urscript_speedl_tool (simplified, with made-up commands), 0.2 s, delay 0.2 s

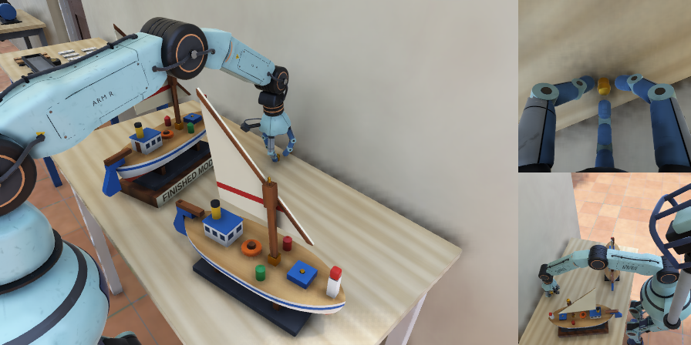R 51 589 963, 9 99 7, 33 -10 94, 31, tips 0 -23 147, 20 12 147, -21 12 147. Base. Camera 614, -1 57 82, 100 1 0

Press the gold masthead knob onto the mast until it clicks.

speedl(in_tool([0.001, -0.002, 0.001, 0.00, 0.00, 0.00]), a=5)
rq_move(253)
set_thumb([0.000, 0.027, -0.024])
set_index([-0.043, -0.029, -0.041])
set_middle([0.046, -0.027, -0.038])
set_base([0.000, 0.000, 0.00])
